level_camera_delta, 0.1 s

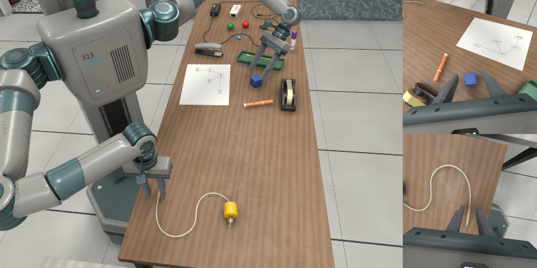R -193 841 544, 0 100 0, -99 0 11, 36. L 191 813 1121, -51 82 -28, -48 0 88, 70. Base. Camera 878, -4 73 69, 100 6 0

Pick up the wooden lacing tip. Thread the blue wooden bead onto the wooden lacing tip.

R501512501 L500522499 B500500500
